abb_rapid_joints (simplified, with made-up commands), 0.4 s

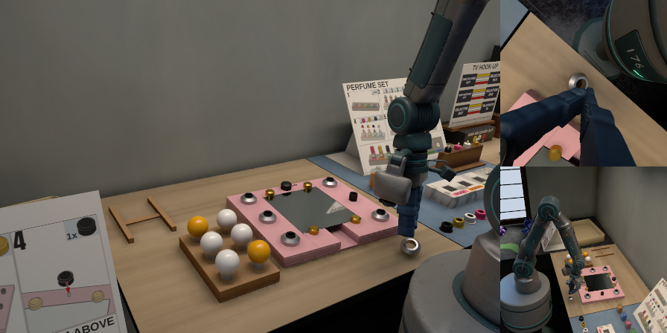R joints 11 20 143 -4 28 -37, 304 -64 60, -19 0 -98, -48 87 9, 0. Torso joints 114. Base. Camera -226 569 514, 83 -40 -39, -42 -91 4
MoveAbsJ [11.3,19.6,142.6,-4.3,28.3,-36.5], v10, fine, tool0;
g_MoveTo 0.0;
Set_torso [114.1];
Set_base [0.0,0.0,0.0];

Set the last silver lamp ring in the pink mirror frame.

MoveAbsJ [10.3,19.6,137.0,-3.4,34.2,-36.4], v100, fine, tool0;
Set_base [0.0,0.1,0.0];
